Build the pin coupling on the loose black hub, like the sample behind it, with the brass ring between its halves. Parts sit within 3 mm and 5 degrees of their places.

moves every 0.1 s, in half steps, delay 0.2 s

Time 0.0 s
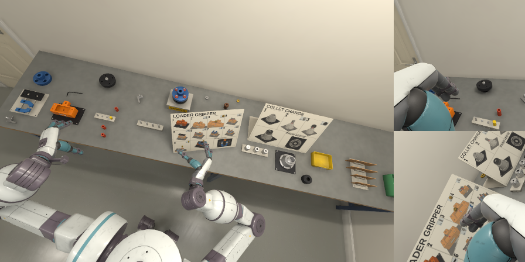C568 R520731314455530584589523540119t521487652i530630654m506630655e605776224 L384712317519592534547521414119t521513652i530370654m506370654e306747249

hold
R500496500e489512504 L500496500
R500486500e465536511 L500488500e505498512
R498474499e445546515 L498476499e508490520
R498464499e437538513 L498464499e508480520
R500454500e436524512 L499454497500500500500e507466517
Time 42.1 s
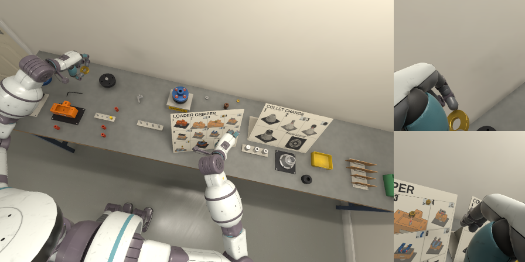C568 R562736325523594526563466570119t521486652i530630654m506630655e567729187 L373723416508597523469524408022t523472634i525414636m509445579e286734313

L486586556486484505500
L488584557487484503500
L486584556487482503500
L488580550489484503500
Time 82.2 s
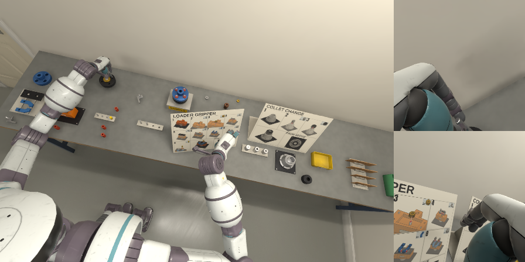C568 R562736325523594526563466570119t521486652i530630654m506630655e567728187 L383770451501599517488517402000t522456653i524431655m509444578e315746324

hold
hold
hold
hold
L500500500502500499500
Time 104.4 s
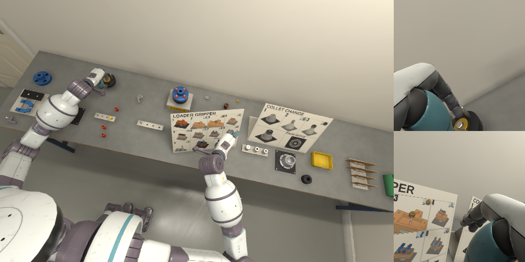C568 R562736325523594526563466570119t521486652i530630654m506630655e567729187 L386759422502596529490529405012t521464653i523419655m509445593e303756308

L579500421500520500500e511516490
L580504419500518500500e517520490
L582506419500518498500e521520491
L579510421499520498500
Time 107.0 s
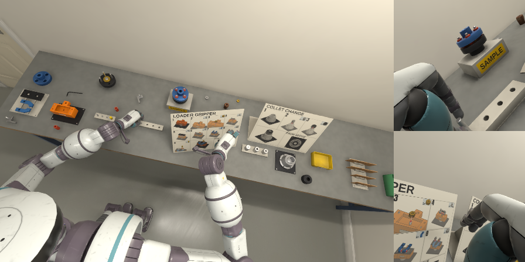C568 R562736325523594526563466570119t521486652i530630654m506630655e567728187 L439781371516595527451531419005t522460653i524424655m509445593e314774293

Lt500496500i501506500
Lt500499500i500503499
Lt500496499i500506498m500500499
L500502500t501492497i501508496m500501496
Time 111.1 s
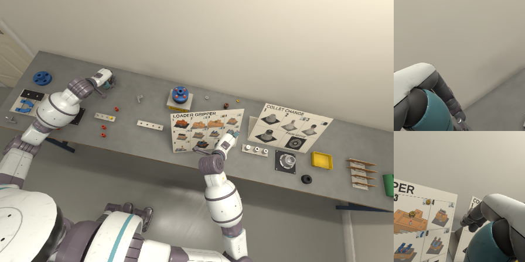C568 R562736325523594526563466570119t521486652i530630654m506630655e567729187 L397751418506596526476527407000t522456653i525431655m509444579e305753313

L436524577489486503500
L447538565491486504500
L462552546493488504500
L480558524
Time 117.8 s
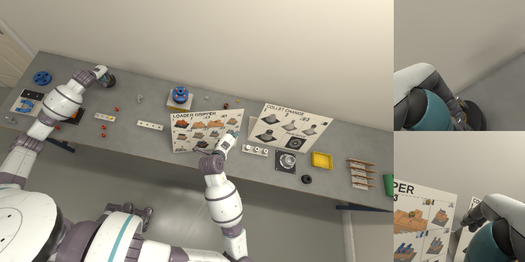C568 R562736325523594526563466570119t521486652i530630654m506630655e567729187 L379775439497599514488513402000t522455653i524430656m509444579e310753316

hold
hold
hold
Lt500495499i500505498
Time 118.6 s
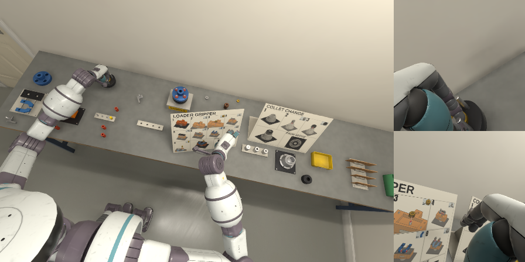C568 R562736325523594526563466570119t521486652i530630654m506630655e567729187 L379775439497599513488513402000t522456653i524430656m509444579e310752316

Li500499500
Lt501504500i500495500
Lt500508499i499492499m500501506
Lt500507500i499494499m500502509
Lt499503500m500500507
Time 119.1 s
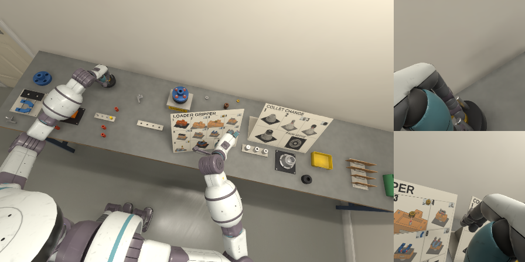C568 R562736325523594526563466570119t521486652i530630654m506630655e567729187 L379775439497599514488513402003t522458653i525427656m509444579e310752316

Lt499499501m500498505
Lm500500503
Lt500498500m499500503
hold
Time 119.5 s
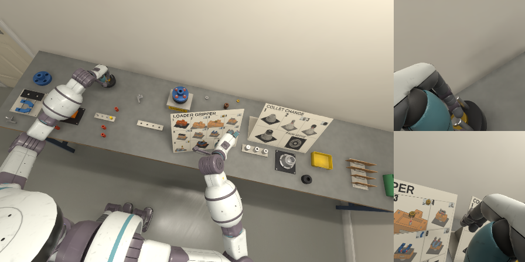C568 R562736325523594526563466570119t521486652i530630654m506630655e567729187 L379775439497599514488513402011t522464653i524421655m509444587e310752316

L500496500m500500502
L500492500
L500486500m500501502
L500478500
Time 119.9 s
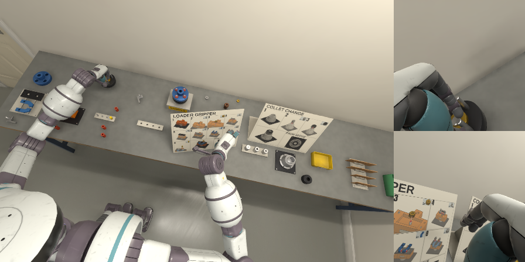C568 R562736325523594526563466570119t521486652i530630654m506630655e567729187 L379775439497599514488513402009t521462653i524421655m508445591e310752316

L500466500
L500452500
L500450500
L500456500
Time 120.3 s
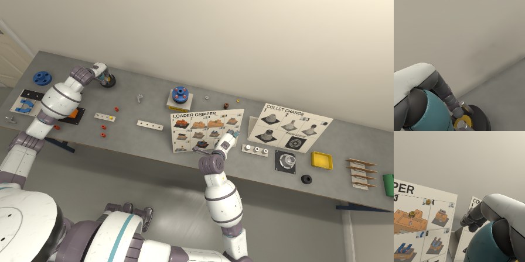C568 R562736325523594526563466570119t521486652i530630654m506630655e567729187 L379769439497599514488513402008t522462653i524421655m508446592e310751317

L500470500
hold
hold
hold
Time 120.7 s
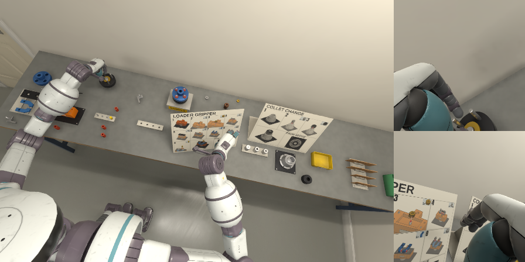C568 R562736325523594526563466570119t521486652i530630654m506630655e567729187 L379761439497599514488513402008t522462653i524421655m508446592e310748320

hold
L492494490500498500500t500502500i500498500
L482488479502496500500t500506500i499495500
L470482464504492499500t500508500i499492500
L459480451509490498500i499494500
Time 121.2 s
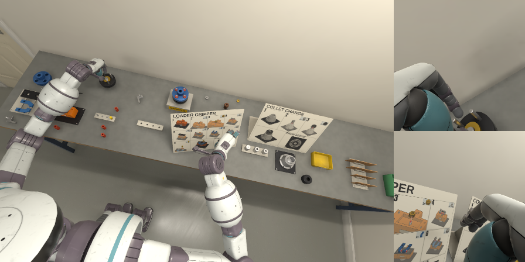C568 R562736325523594526563466570119t521486652i530630654m506630655e567729187 L378761439497599513489513401009t521462653i524421655m508446592e310748320

L447474440513488497500t500504500
L440474427514486495500e425508436
L435474420514484495500
L430476415513484497500
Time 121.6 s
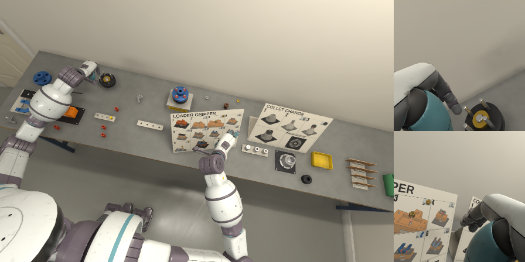C568 R562736325523594526563466570119t521486652i530630654m506630655e567729187 L370756430497598520496519402020t521470653i523414655m508446593e300750312

L429480412508484500500
L429484412502482500500
L431488411500482500500e432482434
L431494411500482500500e431476429
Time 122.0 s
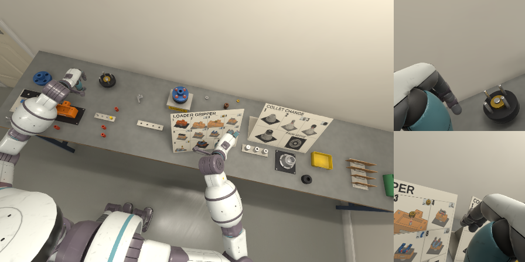C568 R562736325522594526563466570119t521486652i530630654m506630655e567729187 L356751413497596529507529405021t521471653i523414655m508446593e284751296

L429498410500482502500
L429502410498482501500
L432508409498482501500
L433512411500482502500e441462413
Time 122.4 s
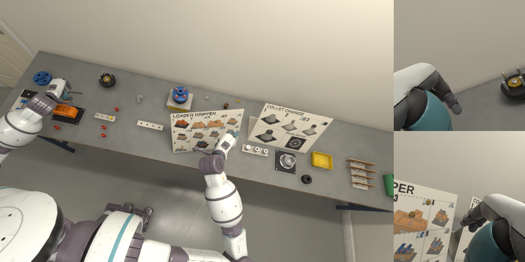C568 R562736325522594526563466570119t521486652i530630654m506630655e567729187 L341749394493595530520530407021t521471653i523414655m508446593e270747280

L436518416500482502500e438448417
L441522424498484501500e456466419
L444536426496484499500e496532406
L442548426494482499500e521566392
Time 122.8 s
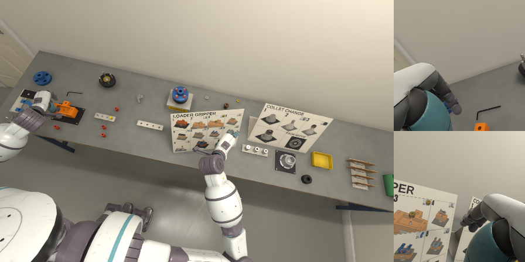C568 R562736325523594526563465570119t521486652i530630654m506630655e567729187 L327751376490595529531531410021t521471653i523414655m508446593e257739262

L445562431494482501500
L452562443496484501500
L463564456498486501500
L473558469500488500500
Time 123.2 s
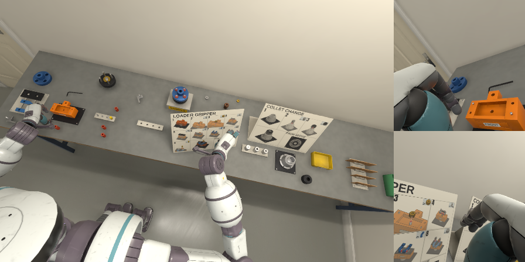C568 R562736325523594526563465570119t521486652i530630654m506630655e567729187 L316760361488596526541528413021t521471653i523414655m508446593e258747241

L484546482500490500500
L490534489e507508481
L495520495500496502500e500500492
Le499498496
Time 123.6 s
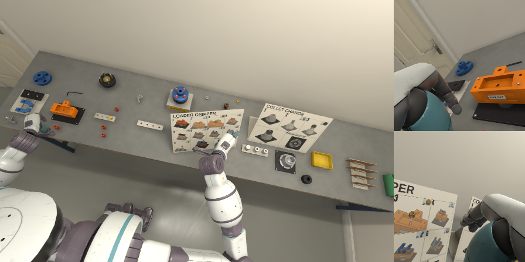C568 R562736325523594526563466570119t521486652i530630654m506630655e567729187 L310772353486596524549528417021t521471653i523414655m508446593e261751228

hold
hold
L502502500
L504510507
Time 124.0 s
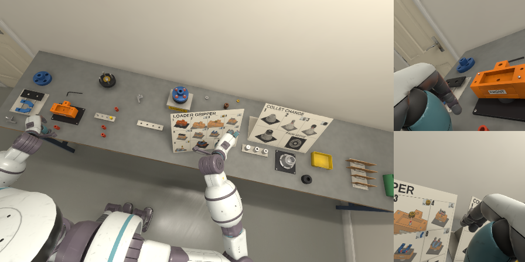C568 R562736325523594526563466570119t521486652i530630654m506630655e567728187 L309774353485596524550528418021t521471653i523414655m508446593e261751227

L509524513
L512536517
L514542518500502498500
L509542513e510514502
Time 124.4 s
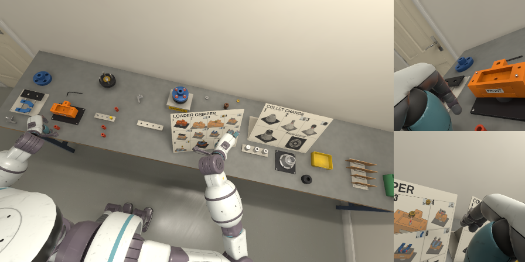C568 R562736325523594526563466570119t521486652i530630654m506630655e567728187 L310777354485596523550528418021t521471653i523414655m508446593e262753228

L505536505e507510498
L502528500e508508494
L500518500e506504493
L500510500
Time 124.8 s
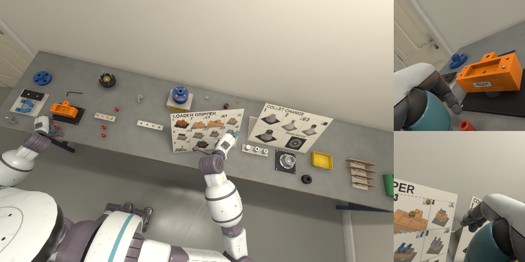C568 R562736325523594526563466570119t521486652i530630654m506630655e567729187 L312784357486596523550527418021t521471653i523414655m508446593e264756229

hold
hold
hold
Lt500497500i500502500
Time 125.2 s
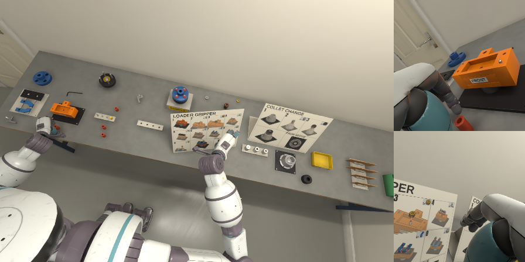C568 R562736325523594526563466570119t521486652i530630654m506630655e567729187 L312788357486596524549527418021t521471653i523414655m508446593e265757228

Lt500494500i500505500
hold
Lt500495500i500505500
Lt500496500i501505500
Li501505500
Lt500496500i501505500
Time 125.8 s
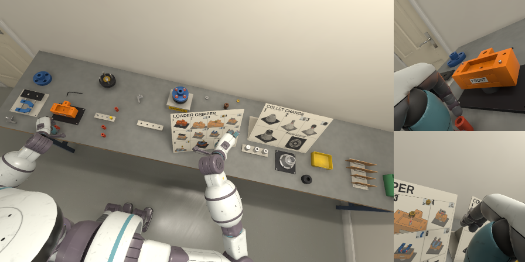C568 R562736325523594526563466570119t521486652i530630654m506630655e567729187 L312788357486596524549527418013t521465653i523418655m508446592e265757228

Lt500496500i500505500
Lt500499500i500503500
Lt500497499i500504499
Lt500493498i501507498m500500497
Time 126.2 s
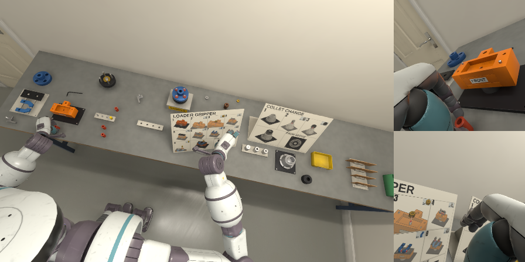C568 R562736325523594526563466570119t521486652i530630654m506630655e567729187 L312788357486596524549527418007t522461653i524424655m508446592e265757228

Lt501490497i502510497m500501496
Lm500500496
Lt501489497i501511497m500500496
Lm500500496
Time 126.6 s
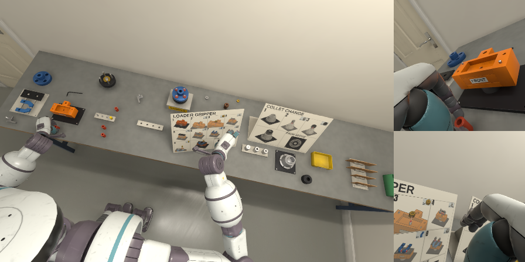C568 R562736325523594526563466570119t521486652i530630654m506630655e567729187 L312788357486596524549527418005t521460653i524425655m508446590e265757228

Lm500500496
Li502510497m500500496
hold
L500492500m500500496
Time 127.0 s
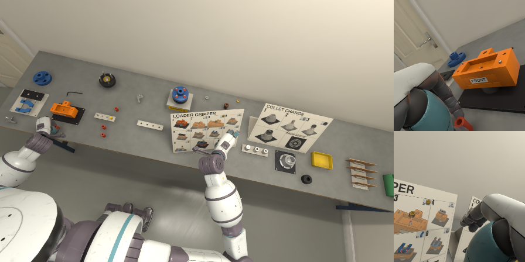C568 R562736325523594526563466570119t521486652i530630654m506630655e567729187 L312788357486596524549527418004t521460653i524426655m508446586e265757228

L500480500
L500462500
L500448500m500499498
L503430503e483480529
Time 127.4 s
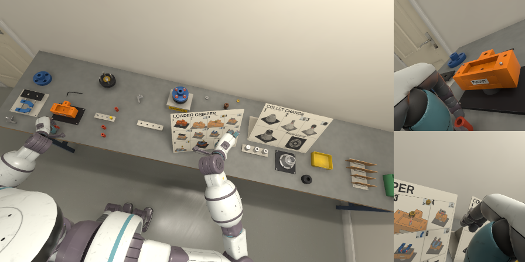C568 R562736325523594526563466570119t521486652i530630654m506630655e567729187 L312786357486596524549527418005t521460653i524426655m508445580e265756229

L509418504500504500500e478472538
L525410514500514500500e477468552
L544410523500522502500e479468567
L558412531501526502500e485468579
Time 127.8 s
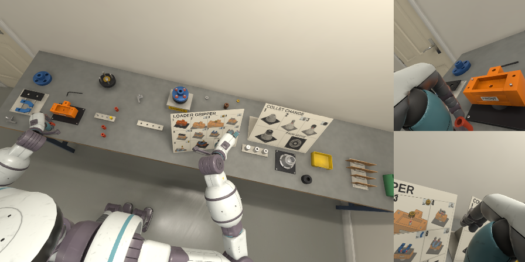C568 R562736325523594526563466570119t521486652i530630654m506630655e567728187 L313772357486596524549528417005t521460653i524426655m509445579e262752234

L569418536502526500500e492472584
L574428541502526500500e496476590
L575432547504526501500
L572446561502528499500t503489498
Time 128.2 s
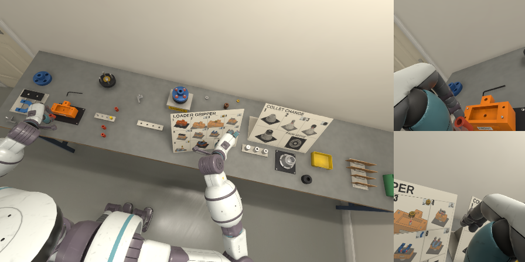C568 R562736325523594526563466570119t521486652i530630654m506630655e567728187 L324754363489596527533529410005t521460653i524426655m509444579e258746249

L568458574500528498500
L558478589500528498500
L552496599500528498500
L540512605500528498500
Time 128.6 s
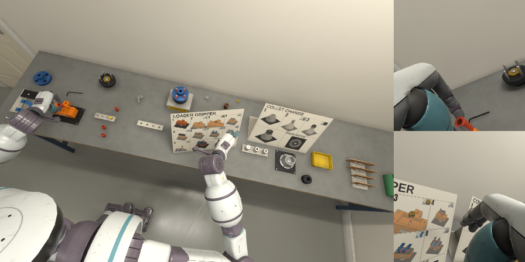C568 R562736325523594526563466570119t521486652i530630654m506630655e567728187 L339742375494595530515530406005t522460653i524426655m509444579e262743269

L534522605501528496500
L526532605501526496500
L524538605501526496500
L523542607502528499500
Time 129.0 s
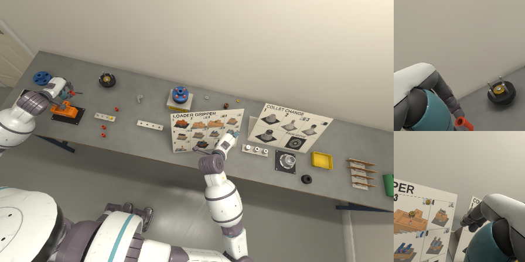C568 R562736325523594526563466570119t521486652i530630654m506630655e567728187 L349743396499596529497529404005t522460654i524426655m509444579e269745283

L523540607502528499500
L525538607500526498500
L529534606496526499500
L535530608493526502500
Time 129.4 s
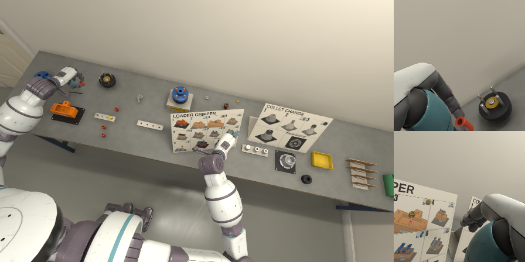C568 R562736325523594526563466570119t521486652i530630654m506630655e567728187 L354751418505596528479529407005t522460654i524426655m509444579e277746294

L540524607491526504500
L544522597491524504500
L543520585493522504500
L538522565495518503500
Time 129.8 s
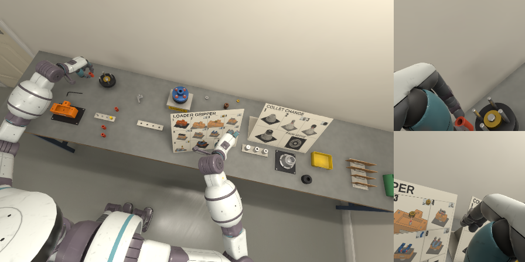C568 R561736325523594526563466570119t521486652i530630654m506630655e567728187 L361756439508597521461523411005t522460654i524426655m509444579e290743311

L527526548497514503500
L516530527500510502500
L507526512500506500500
L501516504
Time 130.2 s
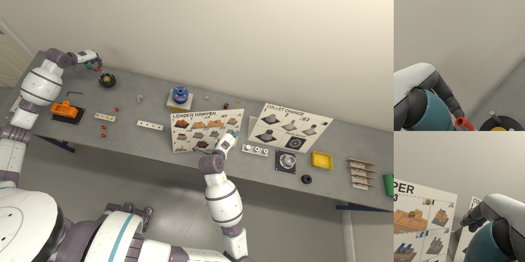C568 R562736325523594526563466570119t521486652i530630654m506630655e567728187 L369761453508599515448517416005t522460654i524426655m509444579e304738324

hold
L500500500502500500500
hold
hold
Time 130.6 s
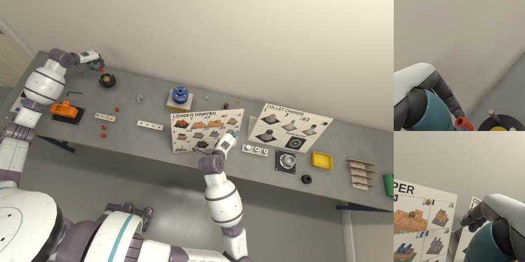C568 R562736325523594526563466570119t521486652i530630654m506630655e567729187 L369764455509599515446517418005t522460654i524426655m509444579e306738325

L502502500497500503500
L502502499494502507500
L504500499494502507500
L504500499
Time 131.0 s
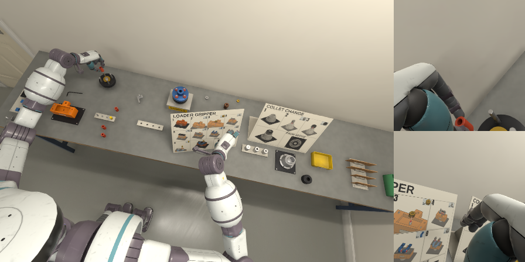C568 R562736325523594526563466570119t521486652i530630654m506630655e567729187 L370764455507599515446516418005t522460654i524426655m509444579e306738325

L502502499498500501500
hold
hold
hold
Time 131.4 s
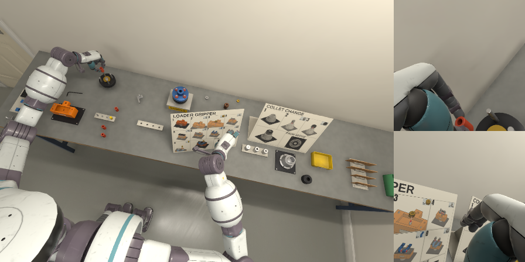C568 R562736325523594526563466570119t521486652i530630654m506630655e567729187 L370764455504599512445512418005t522460654i524426655m509444579e307737326

hold
L500500500498500500500
L500502502
L500504502498498500500
hold
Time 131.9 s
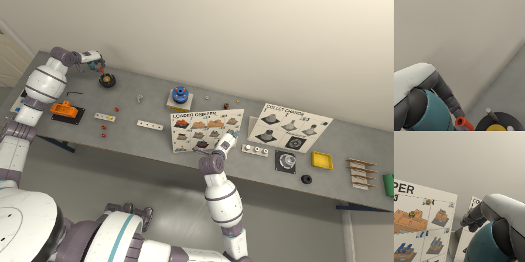C568 R562736325523594526563466570119t521486652i530630654m506630655e567729187 L370764455504599511445512418005t522460654i524426655m509444579e308737326

L500504500
hold
L500504500
L500504500
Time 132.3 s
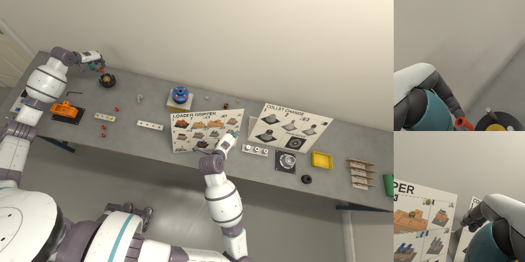C568 R562736325523594526563466570119t521486652i530630654m506630655e567729187 L370765455505599510445511417005t522460654i524426655m509444579e308737327

L500506500
L500506500
L500506500
L500508498
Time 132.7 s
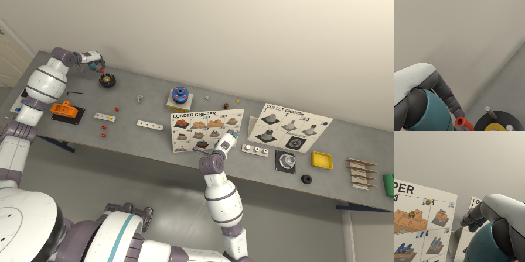C568 R562736325523594526563466570119t521486652i530630654m506630655e567729187 L370766455505599510445511417005t522460654i524426655m509444579e308737327

L500510498
L500510500
L500510500
L500512500
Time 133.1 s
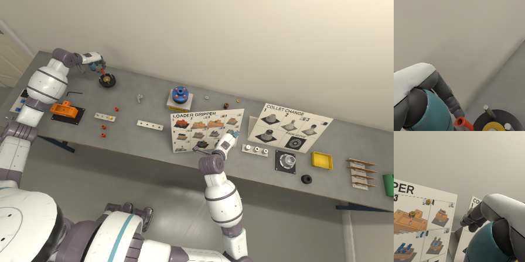C568 R562736325523594526563466570119t521486652i530630654m506630655e567729187 L370767455505599510445511417005t522460654i524426655m509444579e308738326

L500512500t501489497
L500510500
L500510500
L500512500
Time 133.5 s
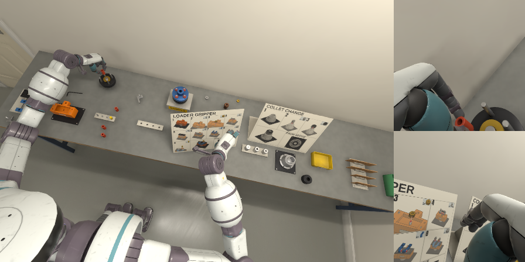C568 R562736325523594526563466570119t521486652i530630654m506630655e567729187 L370770455505599510445511417005t522460654i524426655m509444579e309739326

L500512500
L500510502
L500510500
L500510500
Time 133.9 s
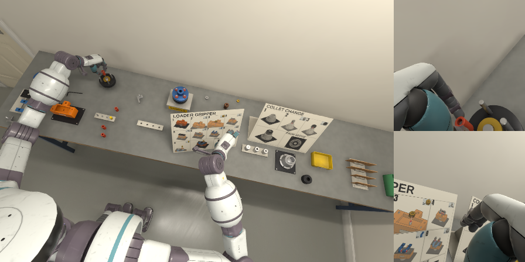C568 R562736325523594526563466570119t521486652i530630654m506630655e567729187 L370772455505599510445511417005t522460654i524426655m509444579e309740325

L500512500
L500512500
L500510500
L500506500
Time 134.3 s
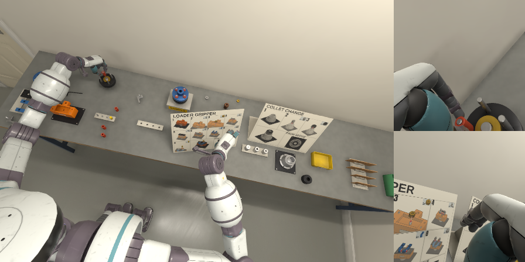C568 R562736325523594526563466570119t521486652i530630654m506630655e567729187 L370775455505599510445511417005t522460654i524426655m509444579e309740325

L500504500
L500506500
hold
hold
